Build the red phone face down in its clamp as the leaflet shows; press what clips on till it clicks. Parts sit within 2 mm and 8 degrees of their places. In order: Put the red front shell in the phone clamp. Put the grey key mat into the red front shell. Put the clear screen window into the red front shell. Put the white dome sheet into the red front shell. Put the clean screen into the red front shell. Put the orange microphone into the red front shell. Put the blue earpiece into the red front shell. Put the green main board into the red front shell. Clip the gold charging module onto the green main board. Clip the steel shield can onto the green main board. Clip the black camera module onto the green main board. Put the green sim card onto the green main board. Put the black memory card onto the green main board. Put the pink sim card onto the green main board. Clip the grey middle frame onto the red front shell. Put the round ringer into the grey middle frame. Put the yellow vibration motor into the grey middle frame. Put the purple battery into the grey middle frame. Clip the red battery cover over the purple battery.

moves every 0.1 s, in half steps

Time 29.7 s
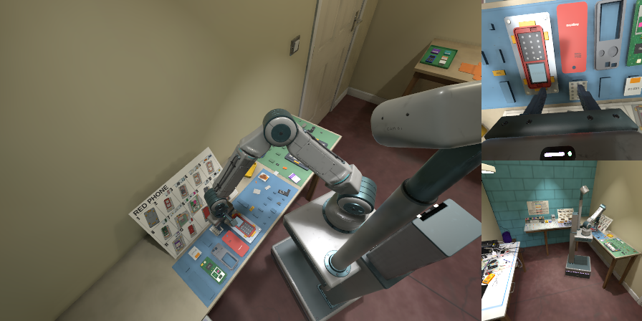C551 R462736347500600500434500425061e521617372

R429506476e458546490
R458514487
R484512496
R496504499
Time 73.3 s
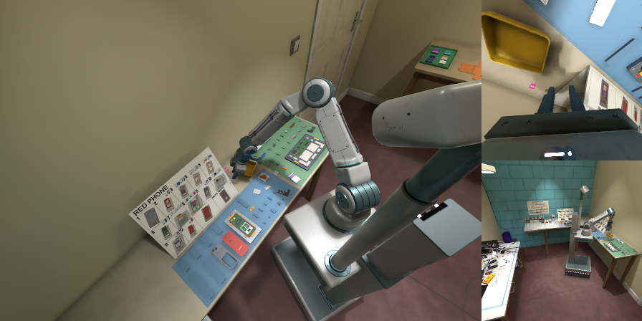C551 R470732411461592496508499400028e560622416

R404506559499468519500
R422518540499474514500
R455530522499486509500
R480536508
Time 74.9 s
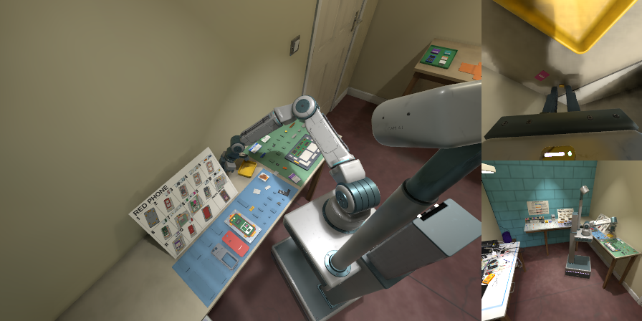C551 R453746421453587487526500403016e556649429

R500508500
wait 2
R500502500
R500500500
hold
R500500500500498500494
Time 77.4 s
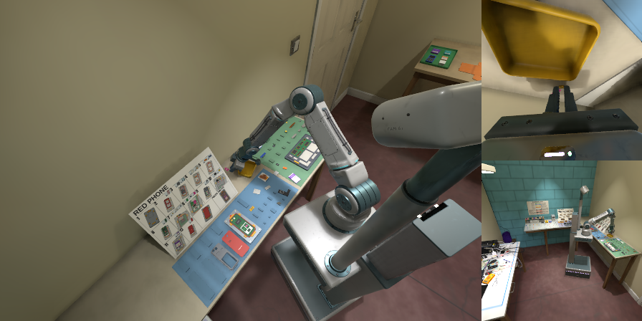C551 R467744427449586506488500401009e549624412

hold
hold
hold
R500506500
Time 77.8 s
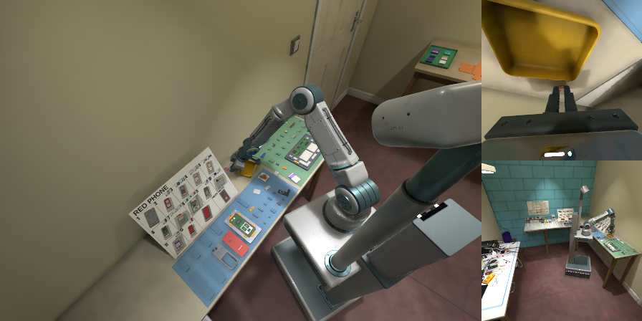C551 R468744427449586506488500401009e550624412

R500512500
R500514500
R500512500
R500508500
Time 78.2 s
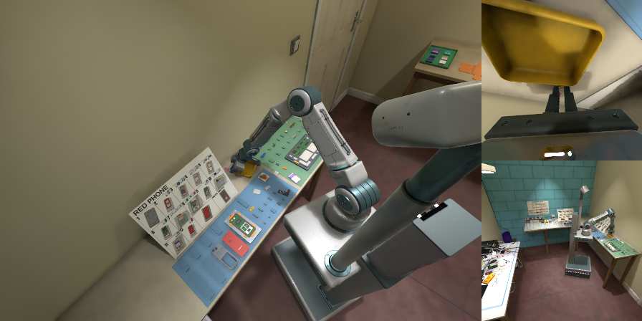C551 R467746427449586506489500401009e547625411

hold
hold
R502502501500500500507
hold
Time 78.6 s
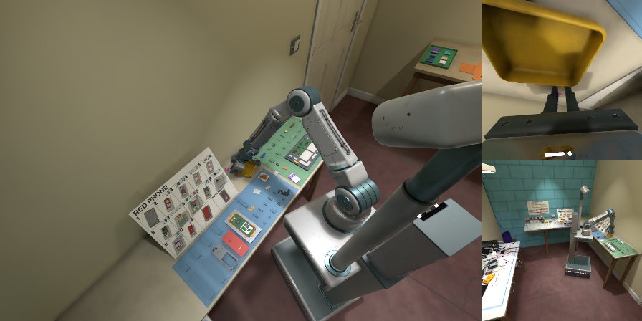C551 R467746427449586506489500401016e547625411

hold
hold
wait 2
R500488500
R500476500500500497512
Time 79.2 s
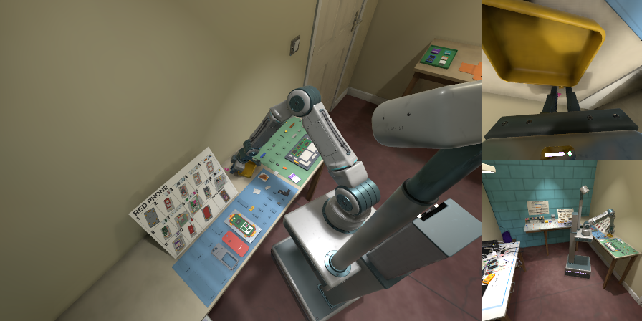C551 R467746427449586506489500401016e548624411

R500468500500502490500e545506530
R500468503498502479500e546520538
R502480504495504462500
R506492499491504447500
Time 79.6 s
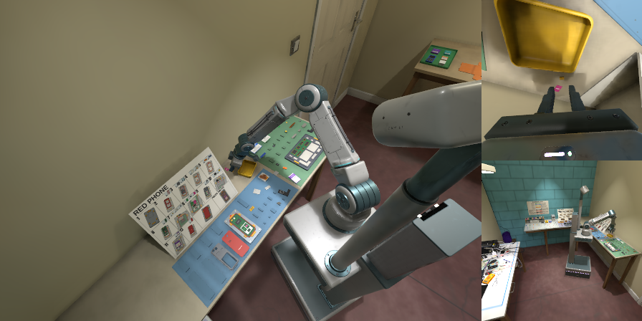C551 R468740427458591506487500401028e555627417

R506500495491502444500
R505500496492502453500
R504498498495502467500
R504498498498502479500
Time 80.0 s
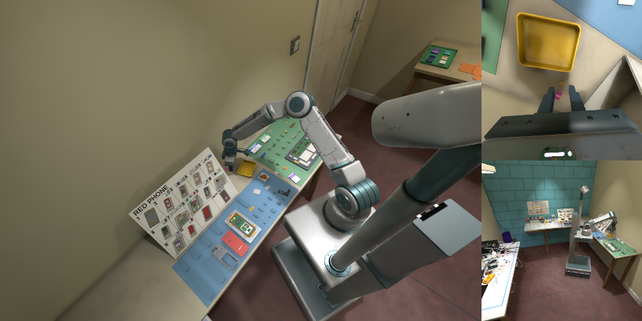C551 R469739427495600500484500401028e546634417

R503500500499500487500
hold
hold
hold
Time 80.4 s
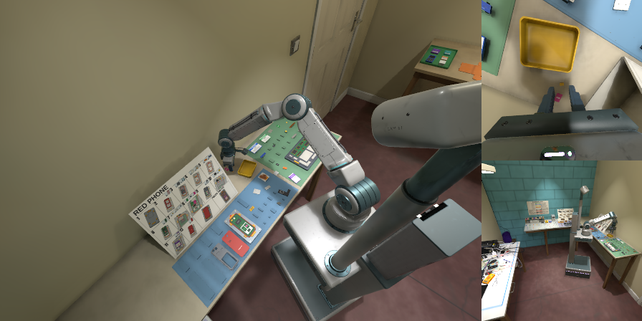C551 R469739427500600500484500401028e543636416

R501514498500498500489
R500528500
R500534500500496500500
R502530501
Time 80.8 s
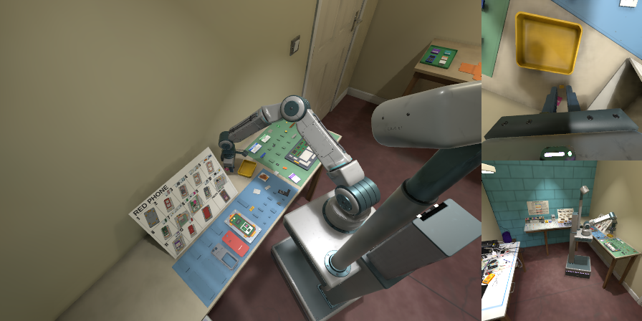C551 R469744426500600500486500401017e542638417

R502522501
R500514500
R498510499
R500508500
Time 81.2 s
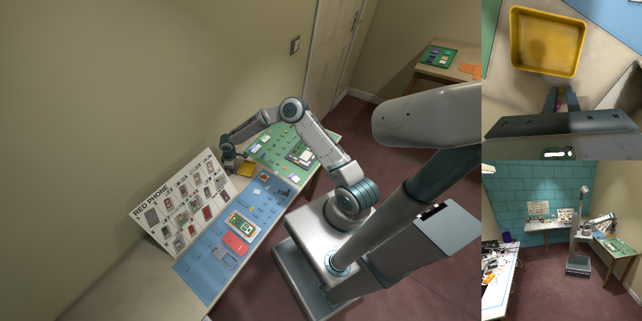C551 R469748427500600500487500401017e541640417

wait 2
R500502500
R500500500
R500498500
R500498500499500502492
hold
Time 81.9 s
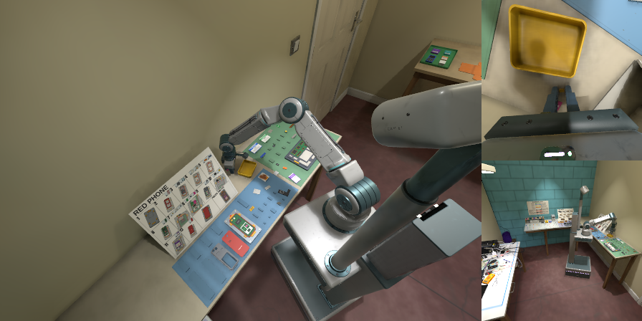C551 R469747427500600500487500401014e541640417

hold
hold
R500482500e509492501
R504460498e514478498
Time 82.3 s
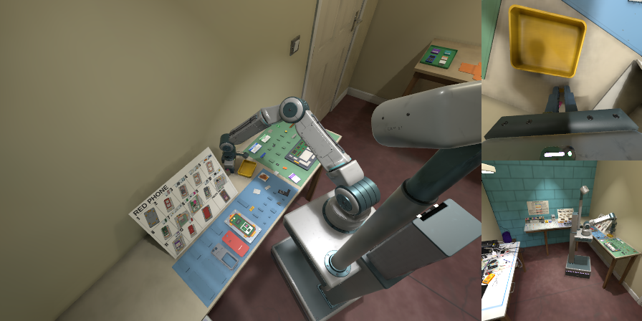C551 R469747426500600500487500401009e542639418

R514432488500502500500e527454490
R528422471500506500500e536434481
R552442439501514498500e538424471
R567476410501522498500
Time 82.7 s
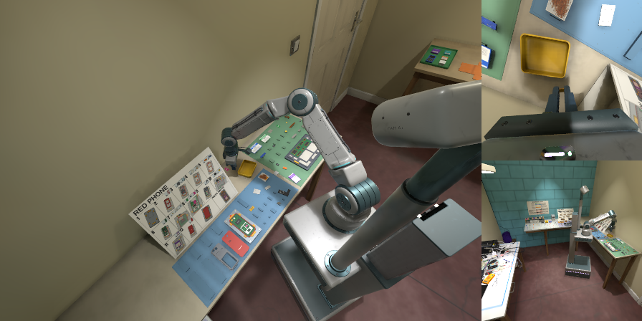C551 R475733420500600500482500402009e549627414

R555498386500526500500
R530500376498528499500
R499500371498528499500
R475500371498530499500e448480443
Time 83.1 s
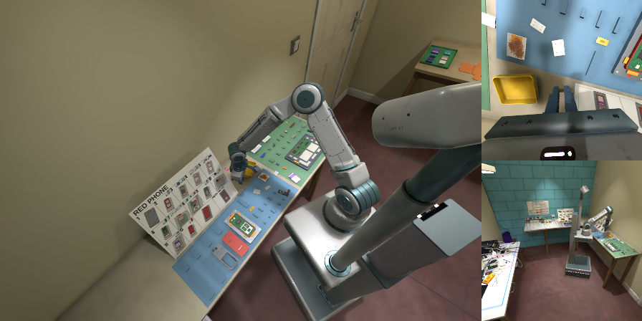C551 R482733399500600500465500406009e547615402

R463500373500528500500e442490441
R461500373500528500500e440496437
R462500374500528500500
R465502381500528500500
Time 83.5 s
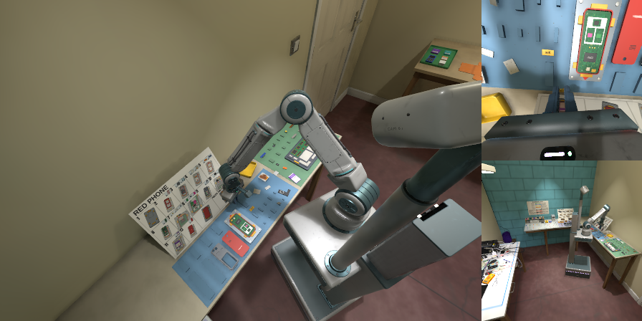C551 R474733369500600500445500417009e534614389

R472514401500524500500
R481526427498518499500
R491536461
R496536485
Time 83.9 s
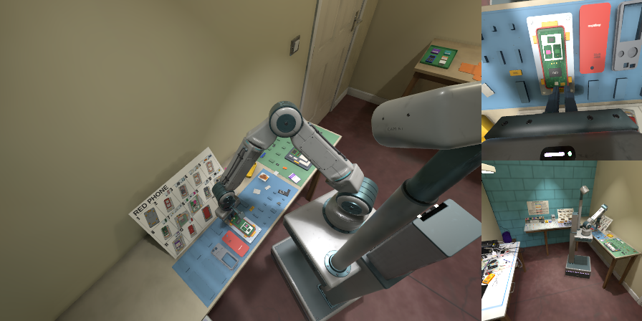C551 R469738353501600500434500425009e525617379

R500524497
hold
hold
hold
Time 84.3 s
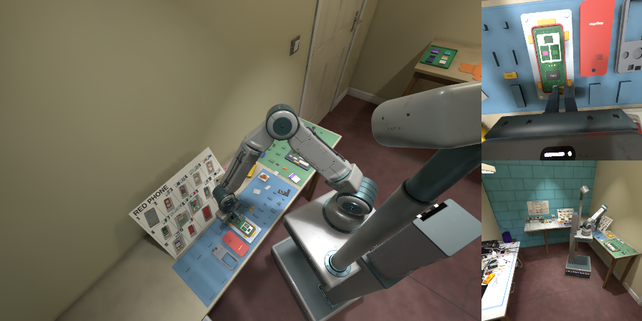C551 R469741353500600500434500424009e523618379

R500506500
R503510500
R503508500500502500500
R500502500
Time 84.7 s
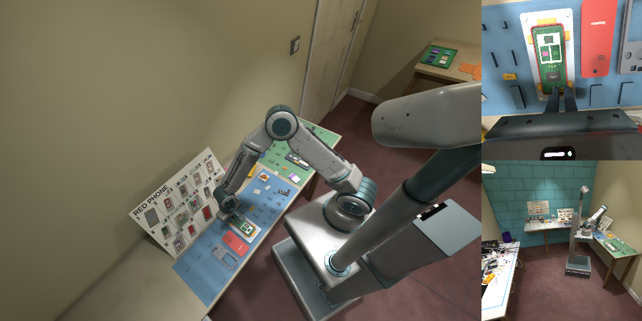C551 R470742353500600500434500425009e523619379

hold
hold
hold
R501500498500500500505
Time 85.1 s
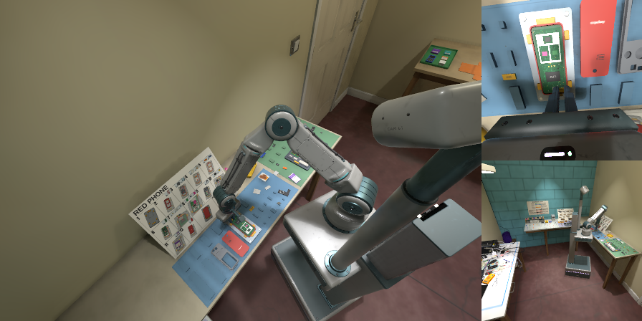C551 R469742353500600500434500425011e523619379

hold
hold
hold
R500494500
R500488500
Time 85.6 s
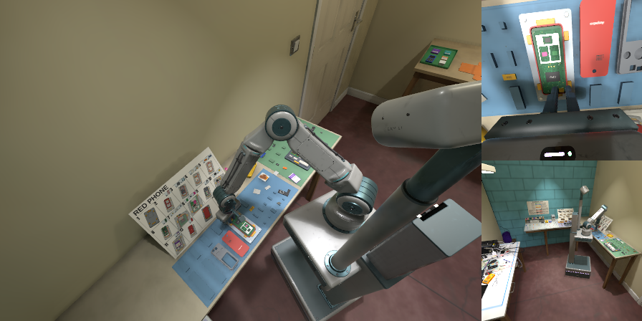C551 R469741352500600500434500425014e523619379

hold
R502496501500500500485
hold
hold
R500500500
